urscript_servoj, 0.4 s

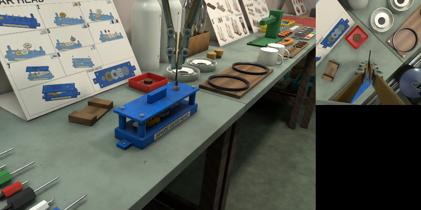R joints -10 57 93 1 31 63, 863 154 120, 0 1 -100, -80 -59 0, 3. Torso joints 233. Base. Camera 464 774 331, 53 -73 -42, -80 -60 4
servoj([-0.1795, 0.9901, 1.6152, 0.0147, 0.5371, 1.1014])
rq_move(251)
set_torso([0.233])
set_base([0.000, 0.000, 0.0000])

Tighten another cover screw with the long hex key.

servoj([-0.1839, 0.9882, 1.6103, -0.0036, 0.5436, 1.0375])
rq_move(254)
set_base([0.000, 0.000, -0.0001])
